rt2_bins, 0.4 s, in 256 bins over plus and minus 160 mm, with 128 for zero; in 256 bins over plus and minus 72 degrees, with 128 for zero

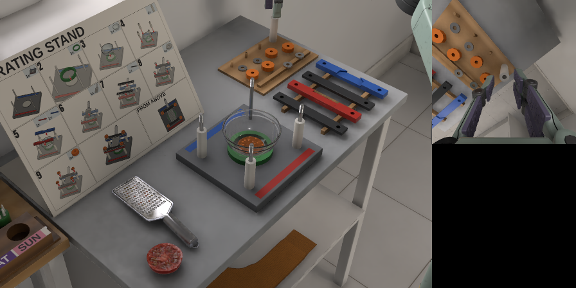R 862 -43 111, 0 0 -100, 91 -42 0, 34. Base. Camera -204 772 882, 63 -38 -68, -51 -86 0

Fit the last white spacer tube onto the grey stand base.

0 128 128 115 128 128 128 182 128 128 128
